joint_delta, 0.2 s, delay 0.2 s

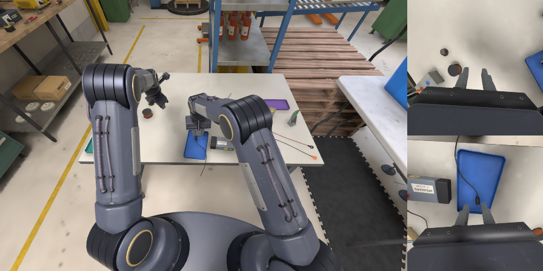R joints -41 70 -20 65 2 50 18, 548 110 71, 11 6 -99, -25 97 4, 29. L joints -11 47 -34 75 8 37 128, 648 315 145, 37 6 -93, -53 -80 -27, 30. Torso joints 532. Camera 47 12 737, 59 8 -80, 14 -99 0

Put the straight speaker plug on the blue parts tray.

R458369485717490292500500 L501501500499500500500500
